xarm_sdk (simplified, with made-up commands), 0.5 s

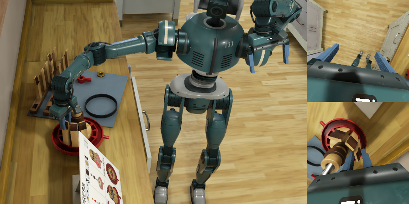R 452 -603 1111, 0 -1 -100, 88 -47 1, 24. L 459 126 1473, 18 29 -94, 20 -95 -26, 110. Base. Camera 1539 -312 2239, -74 4 -67, -1 100 7
right.set_servo_cartesian([452.1, -602.9, 1110.9, 179.7, 0.2, 62.1])
right.set_gripper_position(185)
left.set_servo_cartesian([458.6, 125.7, 1472.6, -164.6, -13.2, 8.3])
left.set_gripper_position(850)
base.move(0.0, 0.0, 0.0)

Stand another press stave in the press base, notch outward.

right.set_servo_cartesian([452.3, -602.5, 1135.3, 179.7, 0.2, 62.2])
left.set_servo_cartesian([458.8, 125.7, 1472.4, -164.6, -13.2, 8.3])
base.move(0.2, 0.1, 0.0)
